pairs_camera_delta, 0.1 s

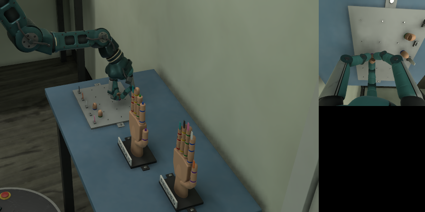R -148 -39 1835, -5 81 58, -100 -9 4, 8, tips 0 -11 149, 11 6 150, -11 7 150. Base. Camera 1088, 5 -81 -58

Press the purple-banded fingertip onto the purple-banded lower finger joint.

position x=+3 y=-20 z=-19 rotation rx=-0.1 ry=+2.4 rz=+1.7 grip=+38 thumb thumb_x=+0 thumb_y=+34 thumb_z=-28 index index_x=-42 index_y=-24 index_z=-47 middle middle_x=+42 middle_y=-25 middle_z=-50 | base forward=+0 left=+0 turn_left=+0.0
